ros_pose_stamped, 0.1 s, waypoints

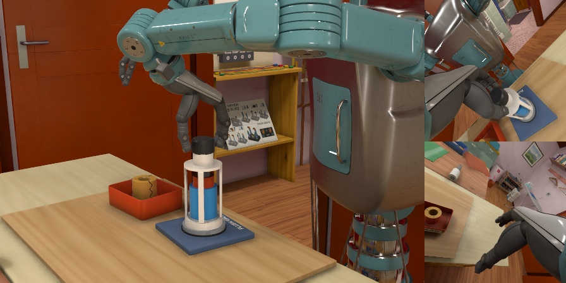R 527 -182 260, 0 0 -100, 100 0 0, 96, tips 15 -12 123, 21 106 124, 4 106 125. L 474 177 193, 0 0 -100, 95 31 0, 50, tips 15 -14 125, 21 -80 126, 4 -79 126. Base. Camera 670 1128 447, -21 -94 -25, -98 22 -1
right_pose: {position: {x: 0.5267, y: -0.1818, z: 0.2597}, orientation: {x: -0.707, y: -0.707, z: 0.000, w: 0.001}}
right_gripper: {position: 0.0960}
right_thumb: {thumb_x: 0.0150, thumb_y: -0.0120, thumb_z: 0.1231}
right_index: {index_x: 0.0212, index_y: 0.1056, index_z: 0.1243}
right_middle: {middle_x: 0.0040, middle_y: 0.1063, middle_z: 0.1253}
left_pose: {position: {x: 0.4740, y: 0.1768, z: 0.1928}, orientation: {x: 0.589, y: 0.808, z: 0.000, w: 0.001}}
left_gripper: {position: 0.0503}
left_thumb: {thumb_x: 0.0150, thumb_y: -0.0140, thumb_z: 0.1245}
left_index: {index_x: 0.0211, index_y: -0.0798, index_z: 0.1256}
left_middle: {middle_x: 0.0037, middle_y: -0.0788, middle_z: 0.1256}
base: {forward: 0.0000, left: 0.0000, turn_left: 0.000}

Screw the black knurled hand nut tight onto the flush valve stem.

right_pose: {position: {x: 0.5263, y: -0.1817, z: 0.2603}, orientation: {x: -0.707, y: -0.707, z: 0.000, w: 0.000}}
left_pose: {position: {x: 0.4728, y: 0.1765, z: 0.1939}, orientation: {x: 0.468, y: 0.884, z: -0.001, w: 0.001}}
left_gripper: {position: 0.0512}
left_thumb: {thumb_x: 0.0148, thumb_y: -0.0141, thumb_z: 0.1245}
left_index: {index_x: 0.0210, index_y: -0.0798, index_z: 0.1256}
left_middle: {middle_x: 0.0038, middle_y: -0.0783, middle_z: 0.1256}
base: {forward: -0.0003, left: 0.0003, turn_left: 0.000}
